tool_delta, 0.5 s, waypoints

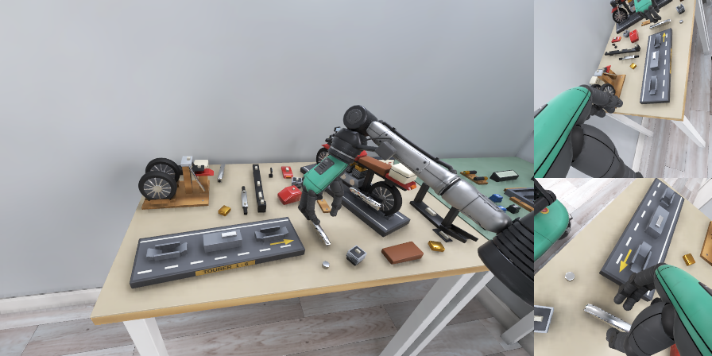R 160 359 414, 25 97 -7, -94 22 -27, 31, tips 15 24 124, 24 70 125, 6 70 125, -10 40 66, -21 39 60. L -375 131 164, 1 100 0, -65 0 -76, 96, tips 15 12 123, 21 -106 124, 4 -106 125, -13 -107 122, -28 -104 102. Base. Camera 424, 4 54 84, 100 -7 0

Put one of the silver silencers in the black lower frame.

R489511544500499497501t500500500i500500500m500500500r500500500l500500500 L500500500
